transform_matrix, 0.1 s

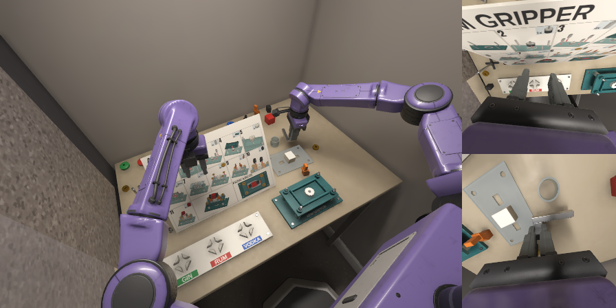R 591 -341 74, 1 0 -100, 87 -49 1, 11. L 590 120 232, 0 0 -100, -44 -90 0, 40. Base. Camera 208 233 747, 54 -35 -77, -60 -80 -7
right matrix: 0.492 0.871 0.009 0.591 0.871 -0.491 -0.003 -0.341 0.001 0.009 -1.000 0.074; gripper: 0.011
left matrix: 0.900 -0.436 0.001 0.590 -0.436 -0.900 -0.004 0.120 0.003 0.003 -1.000 0.232; gripper: 0.040
base: 0.000 0.000 0.000

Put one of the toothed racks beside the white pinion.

right matrix: 0.725 0.689 -0.003 0.540 0.689 -0.725 0.002 -0.294 0.000 -0.004 -1.000 0.090; gripper: 0.000
left matrix: 0.900 -0.436 0.002 0.590 -0.436 -0.900 -0.004 0.120 0.004 0.003 -1.000 0.232
